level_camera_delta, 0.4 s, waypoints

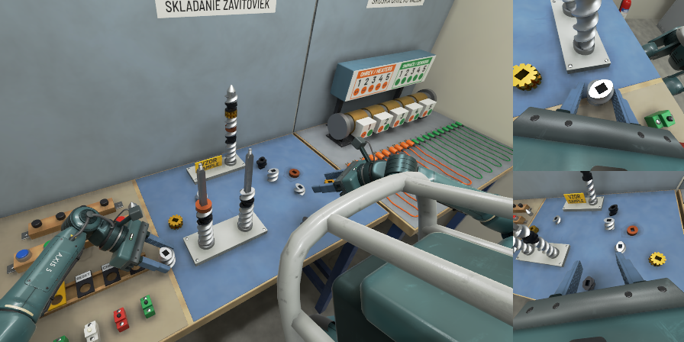R 223 506 566, -60 64 48, 63 0 78, 62. L -185 631 389, 76 64 5, 8 -2 -100, 51. Base. Camera 651, 5 64 76, 100 -7 0

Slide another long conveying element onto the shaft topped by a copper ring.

L500500500500500500478 B500500500
